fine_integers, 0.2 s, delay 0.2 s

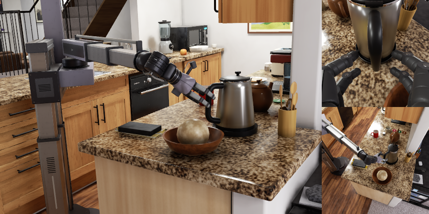R 578 -840 1071, 75 21 -63, 26 -97 0, 59, tips 18 -38 147, 18 38 146, -18 37 146, -18 -38 146. Camera 201 -2191 1405, 15 96 -25, 99 -16 -4
57764,-84049,107085,-27083,-3577,-12962,5941,1842,-3771,14686,1842,3770,14645,-1842,3715,14631,-1842,-3765,14640

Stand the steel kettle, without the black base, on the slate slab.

59616,-83598,107138,-27050,-3577,-13029,5961,1842,-3782,14603,1842,3826,14621,-1842,3751,14634,-1842,-3761,14619
